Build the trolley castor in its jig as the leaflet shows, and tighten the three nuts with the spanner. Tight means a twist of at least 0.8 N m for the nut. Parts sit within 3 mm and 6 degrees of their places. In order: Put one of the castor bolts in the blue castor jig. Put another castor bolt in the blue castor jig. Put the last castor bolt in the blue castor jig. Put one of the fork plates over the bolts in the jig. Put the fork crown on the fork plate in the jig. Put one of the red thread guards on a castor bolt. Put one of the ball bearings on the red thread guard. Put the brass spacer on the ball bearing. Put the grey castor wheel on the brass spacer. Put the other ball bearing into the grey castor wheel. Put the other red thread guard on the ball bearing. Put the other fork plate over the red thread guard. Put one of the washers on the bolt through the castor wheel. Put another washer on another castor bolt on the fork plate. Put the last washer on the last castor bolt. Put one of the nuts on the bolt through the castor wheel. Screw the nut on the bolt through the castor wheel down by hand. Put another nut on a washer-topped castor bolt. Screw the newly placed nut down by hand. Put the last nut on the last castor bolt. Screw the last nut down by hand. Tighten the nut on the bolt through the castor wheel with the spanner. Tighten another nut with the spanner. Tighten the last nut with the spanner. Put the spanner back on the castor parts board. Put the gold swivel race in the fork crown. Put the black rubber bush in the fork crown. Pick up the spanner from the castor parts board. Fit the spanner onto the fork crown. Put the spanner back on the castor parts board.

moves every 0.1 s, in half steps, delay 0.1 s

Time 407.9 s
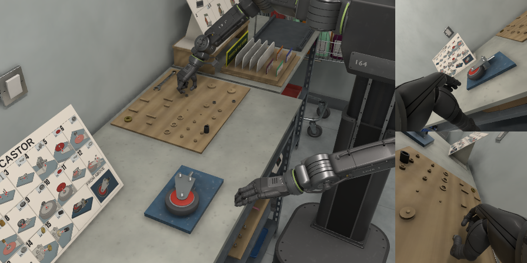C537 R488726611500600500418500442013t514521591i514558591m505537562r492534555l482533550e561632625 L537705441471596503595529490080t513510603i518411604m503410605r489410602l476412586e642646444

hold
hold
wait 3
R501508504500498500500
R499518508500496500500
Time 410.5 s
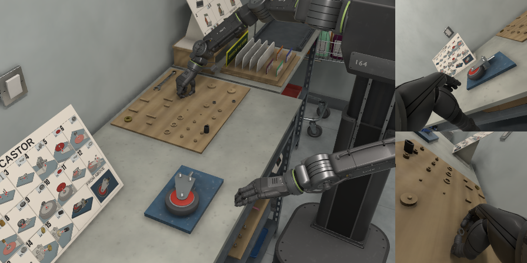C537 R487733613500600500421500439008t514524591i515554591m505537562r492534555l482533550e560641623 L537705441471596503595529490080t513510603i518411604m503410605r489410602l476412586e642646444

hold
Rt500502500i500495500
Rt500500499i500499499
Rt501503498i501497498m500500498r500500498l500501499
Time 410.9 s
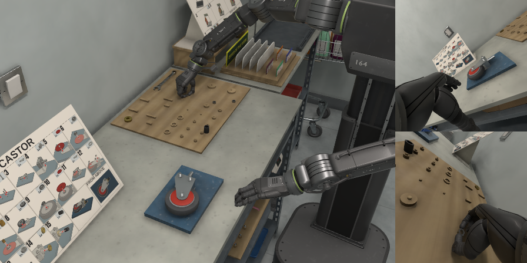C537 R487733613500600500421500439005t514526591i515550592m505537562r492534555l482533550e560641623 L537705441471596503595529490080t513510603i518411604m503410605r489410602l476412586e642646444

Rt501504498i501496498m500500497l501500498
Rr500500497l501500498
Rt500501500i500499500r500500499
Rt500497501i499505501m500500501r500500501l500500501
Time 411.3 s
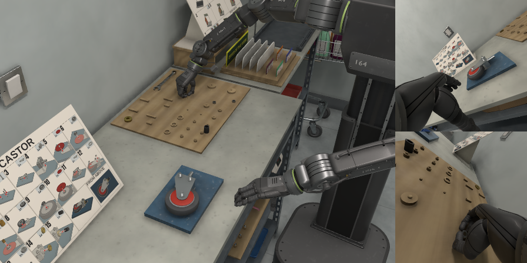C537 R487733613500600500421500439000t515530589i516545590m505537560r492534553l483533548e560641623 L537705441471596503595529490080t513510603i518411604m503410605r489410602l476412586e642646444

Rt499493502i498510502m500500502
Rt499492502i498511501r500500502
Ri499508501m500500502l500500501
Rt500496501i499506501l500500501
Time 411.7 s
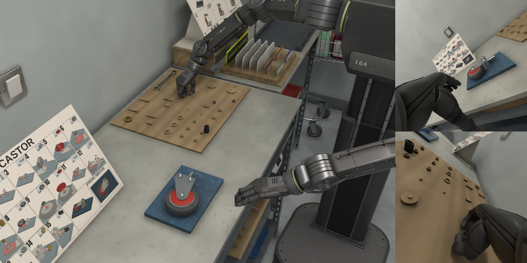C537 R487733613500600500421500439008t514525590i515553591m505537561r492534554l482533549e560641623 L537705441471596503595529490080t513510603i518411604m503410605r489410602l476412586e642646444

Rt500497500
Rt500497500
hold
Rt500501500
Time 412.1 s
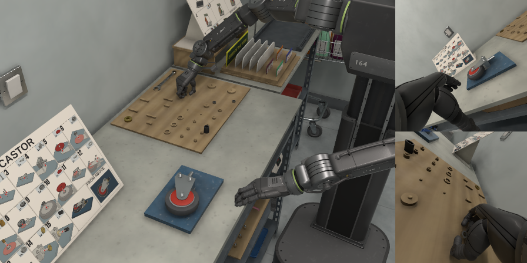C537 R487733613500600500421500439014t514521591i514558591m505537562r492534555l482533550e560641623 L537705441471596503595529490080t513510603i518411604m503410605r489410602l476412586e642646444

Rt500502499i500499500
Rt500505499i500496499m500500498r500500499l500500499
Rt501506498i501494498m500500497r500500497l500500498
Rt500499501i500501501m500500501r500500501l500500501
R503488500t500497501m500500502
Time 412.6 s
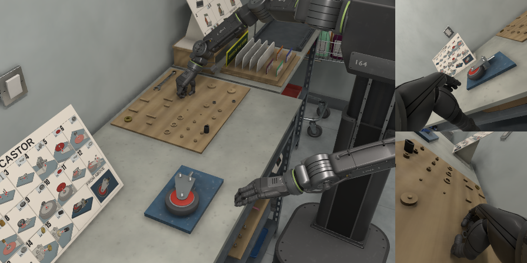C537 R487733613500600500421500439008t514525589i515554590m505537560r492534554l482533549e560641623 L537705441471596503595529490080t513510603i518411604m503410605r489410602l476412586e642646444

R501474501r500500502
R501464501
R500458503
R501464501
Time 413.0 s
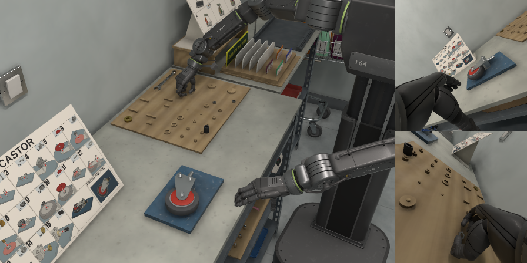C537 R487730613500600500421500439012t514522590i514557592m505537562r492534556l482533550e560638624 L537705441471596503595529490080t513510603i518411604m503410605r489410602l476412586e642646444

R501478501
hold
hold
hold
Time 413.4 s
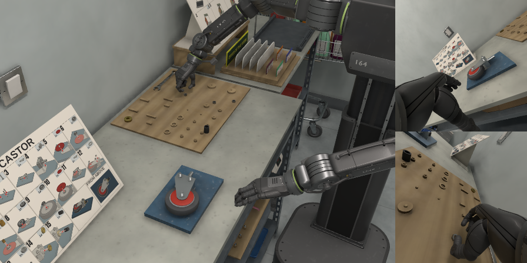C537 R487725613500600500421500439013t514522590i514558592m505537562r492534556l482533550e561634625 L537705441471596503595529490080t513510603i518411604m503410605r489410602l476412586e642646444

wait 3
R501508504500498500500
R498518507500494500500
R497526508500490500500
R495526507500490500500
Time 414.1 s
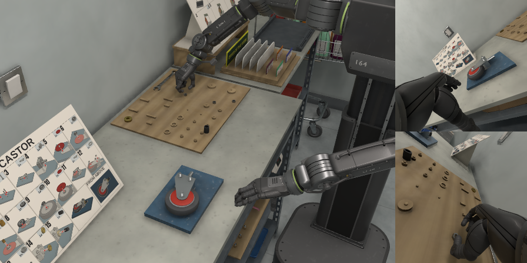C537 R487727614500600500422500438013t514522590i514558592m505537562r492534556l482533550e560636624 L537705441471596503595529490080t513510603i518411604m503410605r489410602l476412586e642646444

R498522504
R501518501
R504512502
R504510502
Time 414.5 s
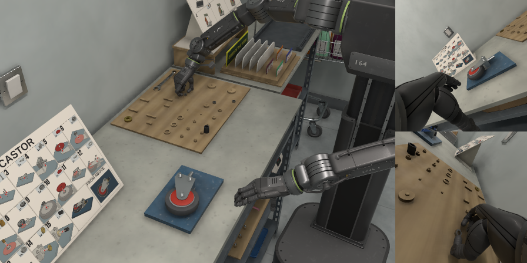C537 R486732614500600499425500434013t514522590i514558592m505537562r492534556l482533550e559641622 L537705441471596503595529490080t513510603i518411604m503410605r489410602l476412586e642646444

hold
hold
hold
hold
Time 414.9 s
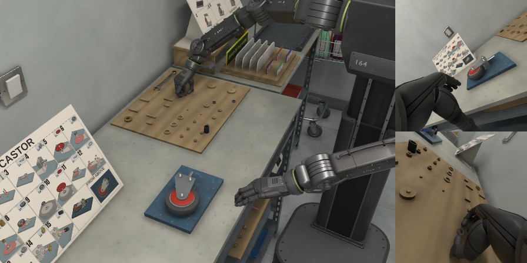C537 R486733615500600500425500434012t514522590i514557591m505537562r492534556l482533550e559644621 L537705441471596503595529490080t513510603i518411604m503410605r489410602l476412586e642646444

Re504508499
hold
hold
hold
hold
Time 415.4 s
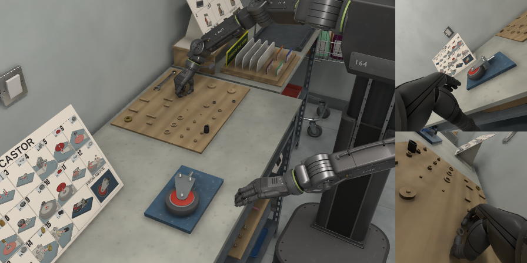C537 R486733615500600500425500434012t514522590i514557591m505537562r492534556l482533550e560644621 L537705441471596503595529490080t513510603i518411604m503410605r489410602l476412586e642646444

R503498500i499500501
hold
Re501508499
hold
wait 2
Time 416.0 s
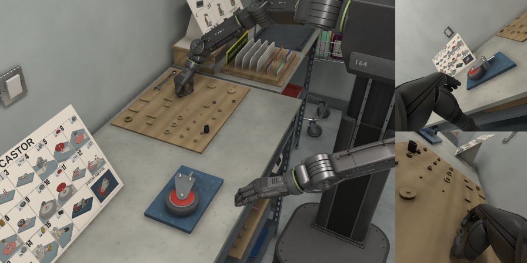C537 R486733614500600500425500434012t514522590i514557592m505537562r492534556l482533550e560645621 L537705441471596503595529490080t513510603i518411604m503410605r489410602l476412586e642646444

hold
Rt500505500i500495500
hold
Ri500495500
Ri500495500
Rt500501500i500495500
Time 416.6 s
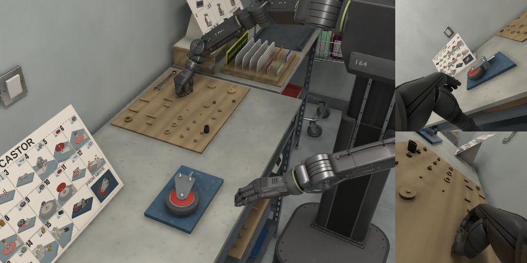C537 R486733614500600500425500434006t514526590i515553591m505537562r492534556l482533550e560645621 L537705441471596503595529490080t513510603i518411604m503410605r489410602l476412586e642646444

Rt500498500i500499500
Rt500501498i500498498m500500498r500500498l500500498
R501500501t501503498m500500497
Ri501498499r500500497l501500498
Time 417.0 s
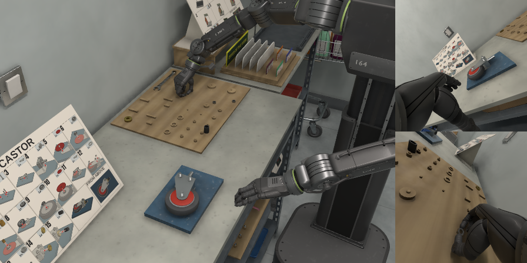C537 R486733615500600500425500434006t514525590i515550591m505537562r492534555l482533550e560645621 L537705441471596503595529490080t513510603i518411604m503410605r489410602l476412586e642646444

Rt500502500i500498500m500500497l501500498
Rr500500498
R504500499t500502500m500500498r500501498
Rl500501499
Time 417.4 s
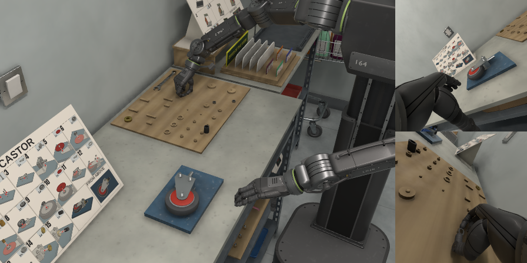C537 R486733615500600500425500434005t514526590i515550591m506537558r492534552l483533547e560645621 L537705441471596503595529490080t513510603i518411604m503410605r489410602l476412586e642646444

hold
R503500500
hold
Rt500503499i500497500
Rt501504499m500500499r499500499l500500499
Ri501496499r499501498
Rt501505499m500501498l500500498
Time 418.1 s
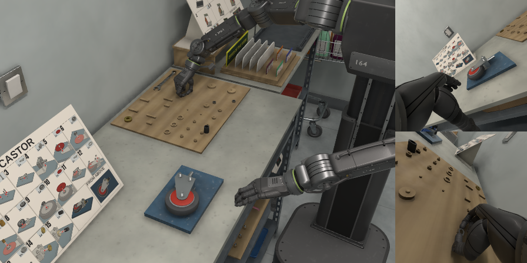C537 R486733614500600500425500434004t515526590i515549591m506537557r492534550l482534546e560645621 L537705441471596503595529490080t513510603i518411604m503410605r489410602l476412586e642646444

Rl500501499
Rt500505498l500501499
R503498500t500503499i500497499
R503496500t500503499
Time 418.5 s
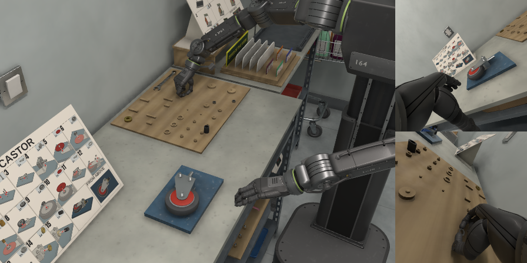C537 R486733614500600500425500434003t515527590i516549591m506538555r491535549l482535544e560645621 L537705441471596503595529490080t513510603i518411604m503410605r489410602l476412586e642646444

R503492500t500501500i500499500m500499501r500500501l501499501e504502502
R503486500m500499502r500499502l501499502e505500503
R503486500m500499503e505500503
R503488500i500498499r500499502l500500502
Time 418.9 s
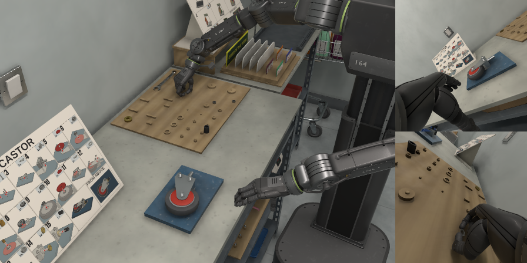C537 R486732615500600500425500434003t515527590i515549592m506537556r491535550l482534546e561645622 L537705441471596503595529490080t513510603i518411604m503410605r489410602l476412586e642646444

R503494500
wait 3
Rm500500501
Rr500500501
Rl500499501
Rm500500501
hold
hold
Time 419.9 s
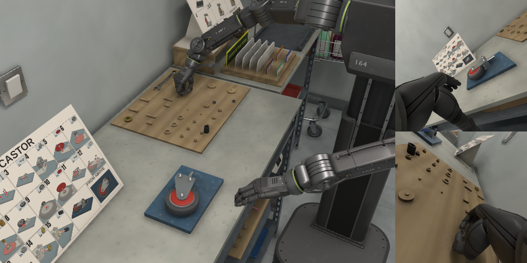C537 R486731615500600500425500434003t515527590i515549592m506536559r491534553l482533548e561645622 L537705441471596503595529490080t513510603i518411604m503410605r489410602l476412586e642646444

R503490500
R503482500
R503472500
R503464497
R504462483
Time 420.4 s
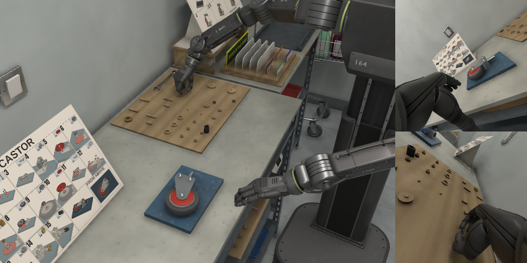C537 R486728614500600500425500434003t515527590i515549592m506536559r491534553l482533548e562642623 L537705441471596503595529490080t513510603i518411604m503410605r489410602l476412586e642646444

R502464463
R504472441
R503480425500502500500
R503486412e471462494
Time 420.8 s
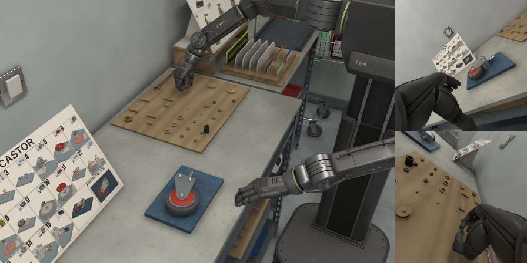C537 R486723609500600500424500434003t515527590i515549592m506536559r491534553l482533548e562635625 L537705441471596503595529490080t513510603i518411604m503410605r489410602l476412586e642646444

R502490402500502500500e461464486
R500492391500502500500
R500490382
R503492380499502501500
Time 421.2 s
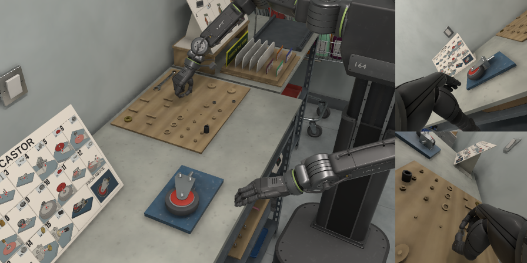C537 R485721593500600501423500436003t515527590i515549592m506536559r491534553l482533548e555627623 L537705441471596503595529489080t513510603i518411604m503410605r489410602l476412586e642646443

R506492377499502501500
R508492376499504501500i500499500
R511494376t500502501i500499501m500500503r500500503l501500502
R503500527500498500500t500505501i501496501
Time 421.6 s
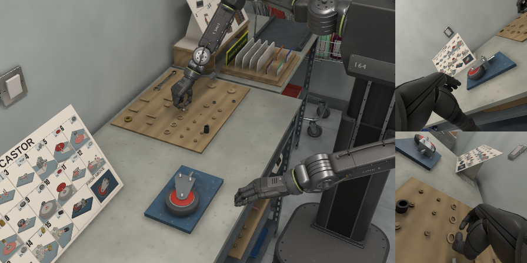C537 R485719571499600500422499437001t515528590i515547591m506536559r491534553l482533548e541616611 L537705441471596503595529490080t513510603i518411604m503410605r489410602l476412586e642646443

Ri501495500r500500502
R505504587t499505500
Rt500505499
Rt500501499
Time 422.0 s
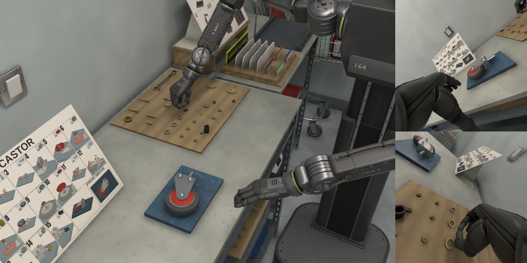C537 R485718573498600500423499436000t515533591i516543592m506536562r491534556l482533550e543618613 L537705441471596503595529490080t513510603i518411604m503410605r489410602l476412586e642646443

R500500497i500498499
Rt500496499i499503499
Rt500491500i499510500
Rt500489501i498513500
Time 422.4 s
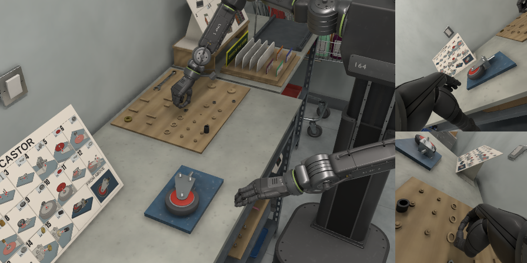C537 R485719574499600500423500436000t514532591i516544592m506536562r491534556l482533550e544619614 L537705441471596503595529490080t513510603i518411604m503410605r489410602l476412586e642646443

Ri499510500
Rt500496500
hold
hold
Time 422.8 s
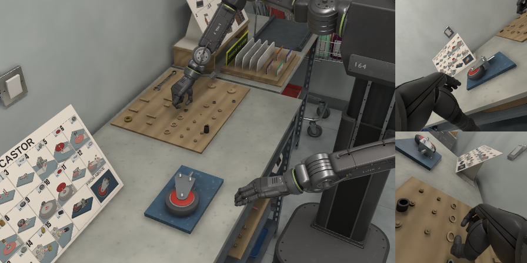C537 R485719574499600500423499436012t514522591i514556591m506536562r491534556l482533550e544619614 L537705441471596503595529489080t513510603i518411604m503410605r489410602l476412586e642646443

hold
hold
R505502514500522500500
R507506526500546500500e474464470
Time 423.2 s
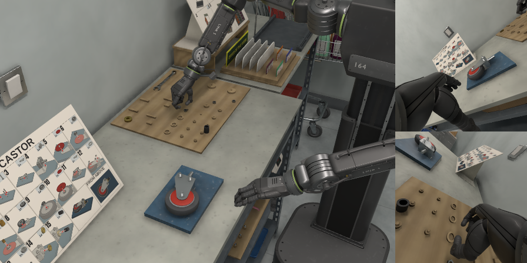C537 R485719574499600500423499436012t514522591i515557591m506536562r491534556l482533550e544619614 L537705441471596503595529490080t513510603i518411604m503410605r489410602l476412586e642646443

R509512535500564500500e463466458
R509514537500572500500
R510516542500576500500
R512518540500578500500
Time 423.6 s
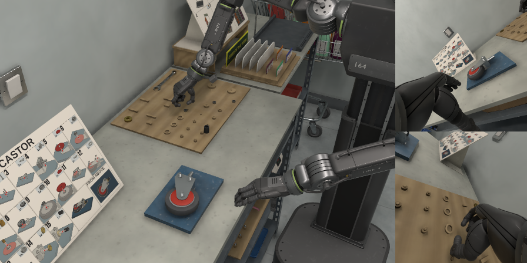C537 R486721579499600500406499465012t514522591i515557591m506536562r491534556l482533550e539613608 L537705441471596503595529490080t513510603i518411604m503410605r489410602l476412586e642646443

R511522536500578500500
R510526529501572499500
R507520517501550499500
hold
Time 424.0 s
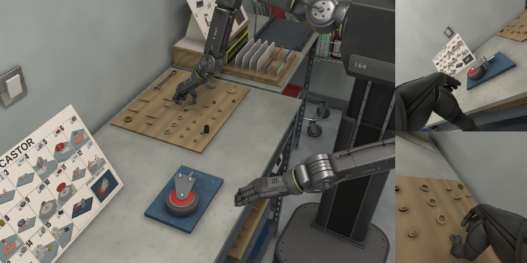C537 R487725586500600500401500511012t514522591i515557591m506536562r492534556l482533550e535614604 L537705441471596503595529490080t513510603i518411604m503410605r489410602l476412586e642646443

hold
hold
hold
hold
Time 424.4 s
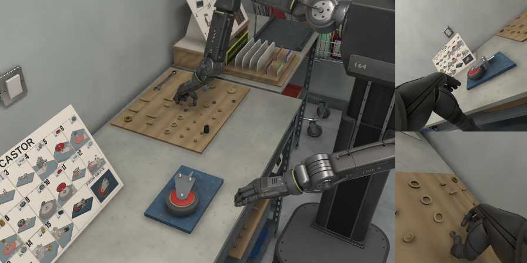C537 R487726587500600500402500521012t514522591i515557591m506536562r491534556l482533550e535615603 L537705441471596503595529490080t513510603i518411604m503410605r489410602l476412586e642646443

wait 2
R500506500
R500516500
R500524500
R501528499
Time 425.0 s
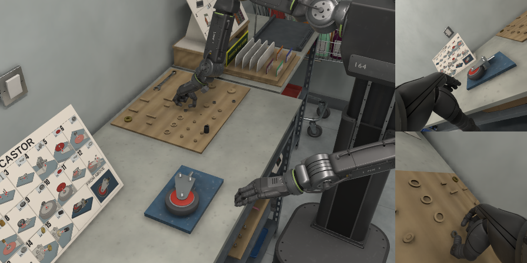C537 R487728586500600500402500521012t514522591i515557591m506536562r492534556l482533550e534616603 L537705441471596503595529490080t513510603i518411604m503410605r489410602l476412586e642646443

R501524499
R503518500
R501510501
hold
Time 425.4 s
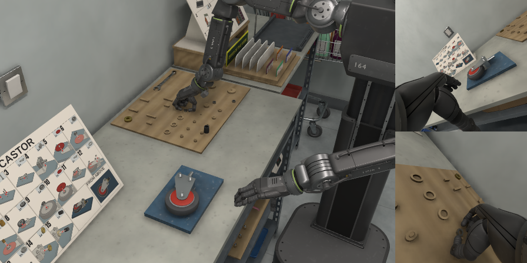C537 R487732586500600500402500521012t514522591i515557591m506536562r492534556l482533550e532620601 L537705441471596503595529490080t513510603i518411604m503410605r489410602l476412586e642646443

R503500500
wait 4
Ri499501501
hold
hold
R504498502
R505498503
hold
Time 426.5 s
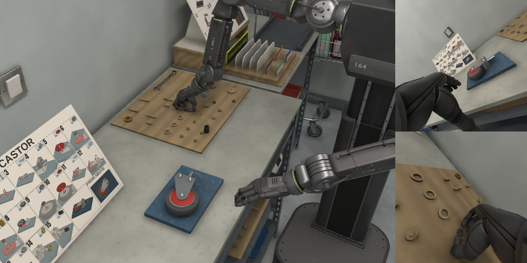C537 R487733586500600500402500521012t514522591i514557592m506536562r491534556l482533550e532620601 L537705441471596503595529490080t513510603i518411604m503410605r489410602l476412586e642646443

hold
R504500502
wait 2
Rt500503500i500497500
Rt500505500i500495500
Ri501495500
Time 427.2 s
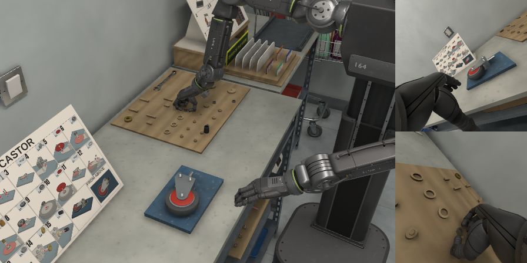C537 R487733586500600500402500521012t514522591i514557592m506536562r492534556l482533550e532620601 L537705441471596503595529490080t513510603i518411604m503410605r489410602l476412586e642646443

Ri501495500
Ri500495500
Ri500497500
Rt500499499i500500499m500500499r500500499l500500499
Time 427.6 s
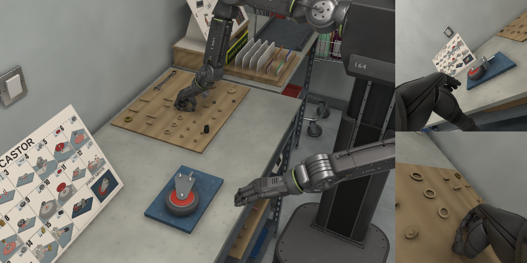C537 R487733587500600500402500521005t514526591i515551592m506536562r492534556l482533550e532620601 L537705441471596503595529490080t513510603i518411604m503410605r489410602l476412586e642646443

Rm500500498r500500498
Rt500501499i500498500l500500498
Rm500500498r500500498
Ri500498500
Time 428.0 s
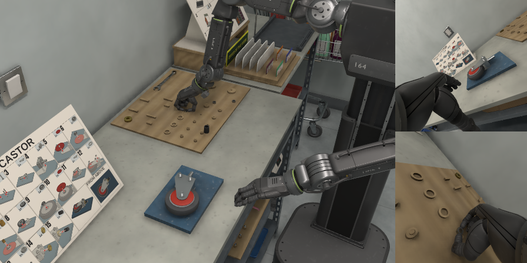C537 R487733587500600500402500521006t514525590i515551591m506536561r492534554l482533549e532620601 L537705441471596503595529490080t513510603i518411604m503410605r489410602l476412586e642646443

hold
Ri500498499
hold
hold
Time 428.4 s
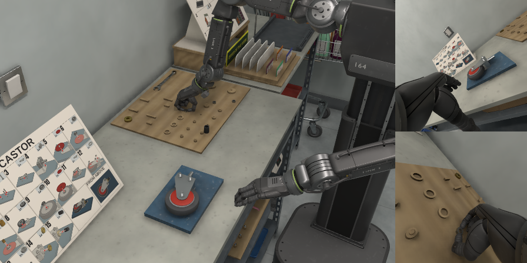C537 R487733587500600500402500521005t514525590i515550591m506536559r492534553l482533548e532620601 L537705441471596503595529490080t513510603i518411604m503410605r489410602l476412586e642646443

R503496500
R503492500
R501488501
R501484501t500502500
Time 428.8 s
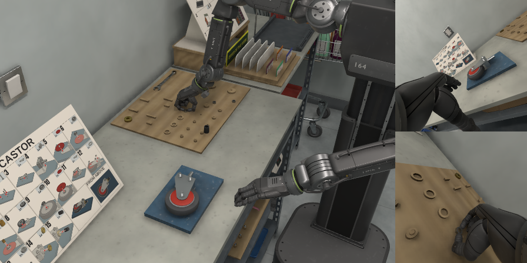C537 R487732586500600500402500521004t514526590i515549591m506536559r492534553l482533548e532620601 L537705441471596503595529490080t513510603i518411604m503410605r489410602l476412586e642646443

hold
hold
R503496500t501502499
Ri500498500
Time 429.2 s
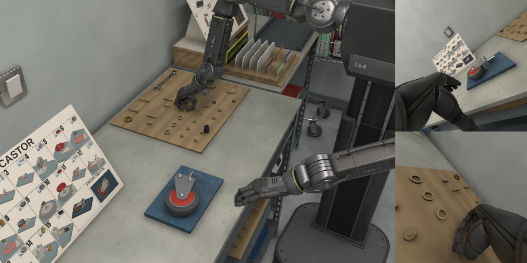C537 R487731587500600500402500521004t514526591i515549591m506536559r492534553l482533548e533618602 L537705441471596503595529490080t513510603i518411604m503410605r489410602l476412586e642646443

hold
hold
R499502499
R495504494t500501500i500499500
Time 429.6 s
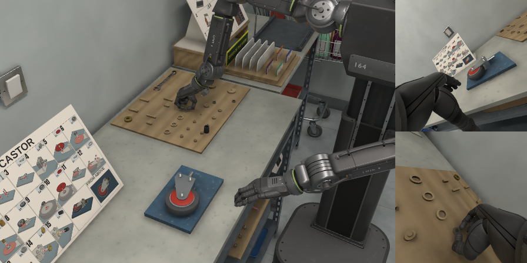C537 R487731587500600500402500521002t515527590i515548591m506536559r492534553l482533548e533618602 L537705441471596503595529490080t513510603i518411604m503410605r489410602l476412586e642646443

R495508494i500499500
R505496503t499504501i500496501m499500503r500500503l500500502
Rt500504501i501496500
Rt500504501i501496500
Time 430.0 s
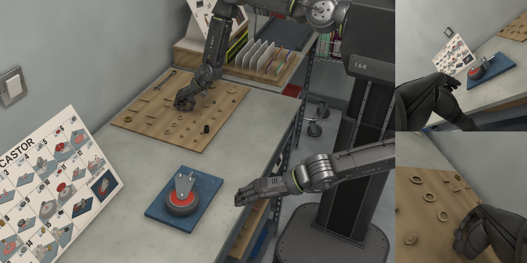C537 R486731586500600500402500521000t515529590i515547592m505536560r492534553l482533548e533619601 L537705441471596503595529490080t513510603i518411604m503410605r489410602l476412586e642646443

Rt500504500m500501501
Rt500504500
Rt500497500i499506500
Rt500491499i499511499
